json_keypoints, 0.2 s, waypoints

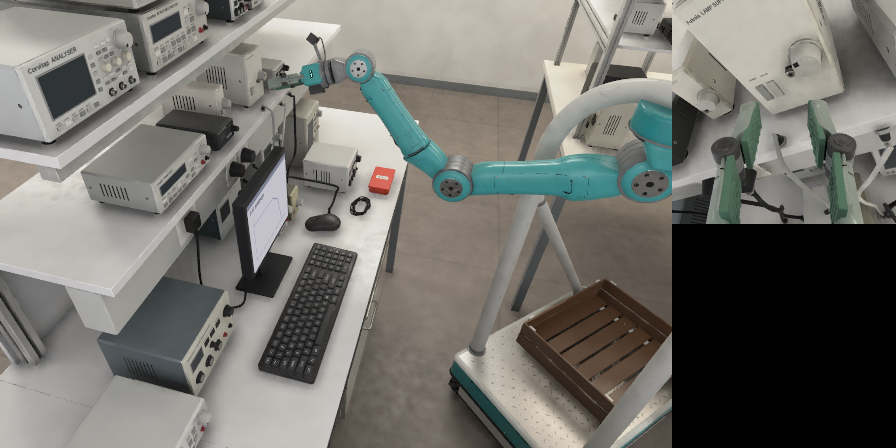R 934 -690 1330, 75 -59 -29, -65 -61 -45, 36. Camera 1410 430 1842, -40 -66 -64, -87 50 2
{"arm": {"points": [843.7, -619.3, 1364.9, 952.5, -672.8, 1342.8, 915.7, -707.3, 1317.4]}}

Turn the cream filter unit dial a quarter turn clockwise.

{"arm": {"points": [855.7, -603.2, 1364.9, 962.1, -658.6, 1336.6, 923.2, -695.9, 1319.6]}}
